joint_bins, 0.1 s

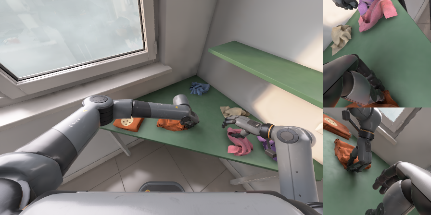R joints -26 23 27 137 69 -77 -37, 390 -350 903, 20 15 -97, 79 55 25, 42, tips 17 18 123, 26 76 125, 6 76 125, -15 76 121. L joints 69 17 -86 85 72 -47 -2, 473 -171 799, -1 15 -99, -7 99 15, 0, tips 16 -38 125, 24 -52 125, 6 -52 125, -13 -47 121. Torso joints 657. Base. Head 0 50. Camera 127 -1 1407, 64 0 -77, 0 -100 0

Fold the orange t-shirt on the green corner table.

128 128 128 128 128 128 128 112 128 128 128 128 128 128 128 128 128 128 128 128 124 134 130 134 127 134 126 0 128 128 128 128 128 128 128 128 128 128 128 128 128 128 128 128 128 128
